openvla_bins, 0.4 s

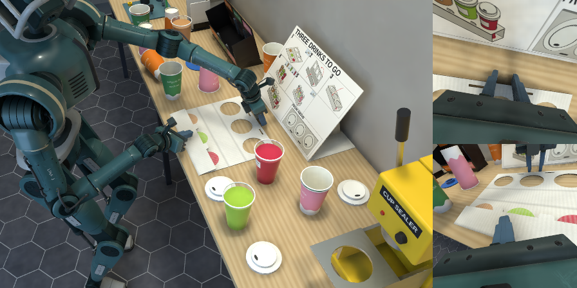R -99 -37 1522, 61 -20 77, 75 46 -47, 0. L 168 -93 1586, 33 58 74, 33 67 -67, 30. Base. Camera 1927, 0 -70 -71

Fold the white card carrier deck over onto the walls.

128 128 128 128 128 128 0 120 123 125 89 149 131 70 128 128 128
